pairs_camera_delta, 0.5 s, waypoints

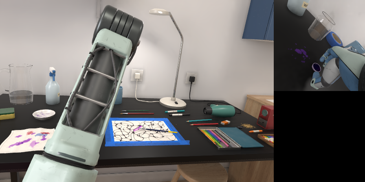R -240 118 1044, -10 95 28, -18 -30 94, 21, tips 14 17 90, 14 63 91, 5 37 62, -8 34 55, -18 33 50. Camera 430, 10 -96 -27

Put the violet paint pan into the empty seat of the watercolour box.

position x=-2 y=+17 z=+6 rotation rx=+0.0 ry=-0.5 rz=-0.1 thumb thumb_x=+0 thumb_y=+0 thumb_z=+0 index index_x=+0 index_y=+0 index_z=+0 middle middle_x=+0 middle_y=+0 middle_z=+0 ring ring_x=+0 ring_y=+0 ring_z=+0 little little_x=+0 little_y=+0 little_z=+0
